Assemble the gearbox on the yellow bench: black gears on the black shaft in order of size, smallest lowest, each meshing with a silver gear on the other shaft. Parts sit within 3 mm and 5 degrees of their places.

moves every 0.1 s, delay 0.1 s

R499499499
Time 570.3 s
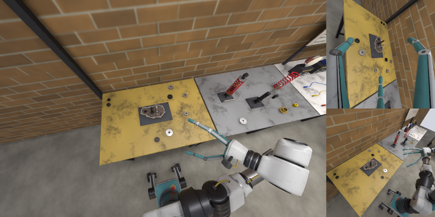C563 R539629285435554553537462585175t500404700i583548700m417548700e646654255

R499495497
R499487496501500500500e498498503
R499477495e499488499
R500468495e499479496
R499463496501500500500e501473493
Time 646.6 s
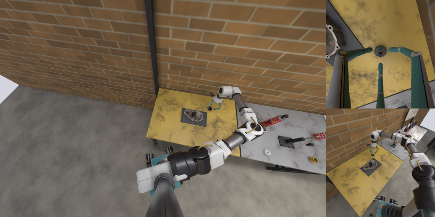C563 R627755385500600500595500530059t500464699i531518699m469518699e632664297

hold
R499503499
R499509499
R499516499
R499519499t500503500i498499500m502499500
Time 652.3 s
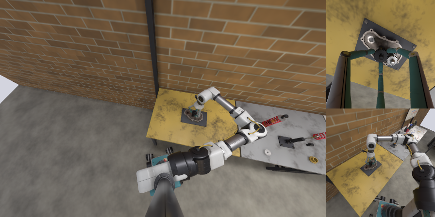C563 R576740362500600500596500472045t500472699i525515699m474516700e634660295

hold
R499497499t500497500i502501500m498500500
R499492499t500492500i506504500m494503500
R499485499t500487500i511506500m489506500
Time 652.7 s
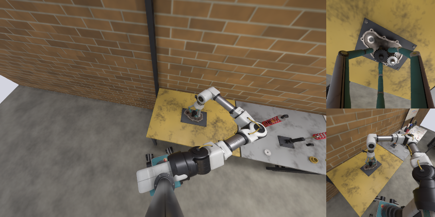C563 R576740362500600500596500472054t500467699i529517699m471517700e634660295

R499475498504500499500t500488500i511506500m489506500
R498466496508500497500i507504500m493504500
R498460493513500496500
R496458490517500495500
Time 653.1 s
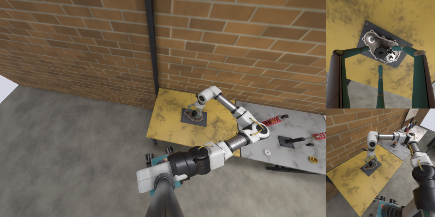C563 R576733362502600505596500472080t500454699i540523699m460523700e634658294

R495460486519500495500
R494463483519500495500
R494470483516500496500e507473471
R495478486512500497500
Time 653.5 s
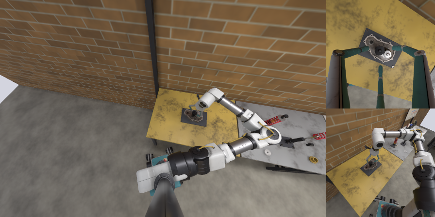C563 R575720360507596526596500472081t500453699i541523699m459523700e637648286

R497488491
R498494495
hold
hold
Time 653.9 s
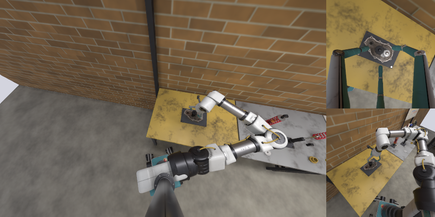C563 R574716358509594533596501472081t500453699i541523699m459523700e639644281

R499498499
hold
hold
hold
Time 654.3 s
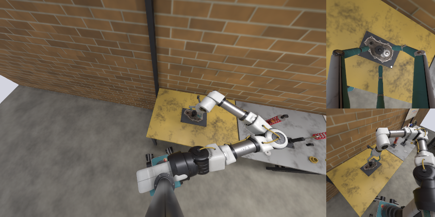C563 R574716358509594533596501472081t500453699i541523699m459523700e639644281

hold
hold
hold
hold
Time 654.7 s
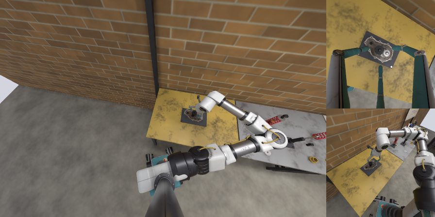C563 R574716358509594533596501472081t500453699i541523699m459523700e639644281

done
